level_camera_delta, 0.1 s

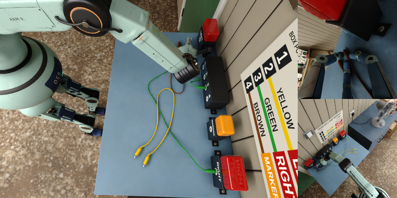R 182 611 525, 20 51 84, -10 86 -50, 15, tips 0 -18 146, 14 6 146, -13 5 145. Base. Camera 628, 0 92 39, 100 0 0

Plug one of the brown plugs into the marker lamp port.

R501500503500500500509t500499500i505505502m496506502 B500500500
